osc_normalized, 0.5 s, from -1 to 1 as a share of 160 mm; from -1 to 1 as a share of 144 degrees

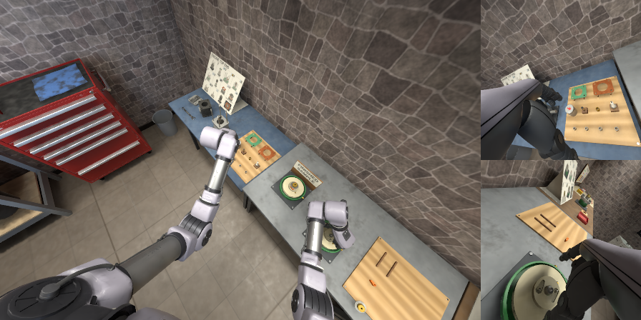R 421 -367 84, -2 1 -100, -48 -88 0, 71, tips 15 -12 123, 26 105 125, 5 43 75, -11 40 66, -27 38 60. L 605 223 243, 0 0 -100, -100 0 0, 96, tips 15 12 123, 26 -105 124, 5 -106 125, -16 -106 122, -40 -102 103. Base. Camera 221 23 897, 45 17 -88, 36 -93 0

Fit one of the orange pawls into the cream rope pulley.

[-0.284, -0.496, 0.002, -0.001, -0.003, -0.053, 0.11, -0.001, 0.121, -0.055, -0.009, -0.098, -0.009, 0.000, -0.001, -0.007, 0.000, 0.000, 0.000, 0.000, 0.000, 0.000, 0.000, 0.000, 0.000, 0.000, 0.000, 0.000, -1.00, 0.000, 0.000, 0.000, 0.000, 0.000, 0.000, 0.000, 0.000, 0.000, 0.000, 0.000, 0.000, 0.000, 0.000, 0.000, 0.000, 0.000, 0.000]
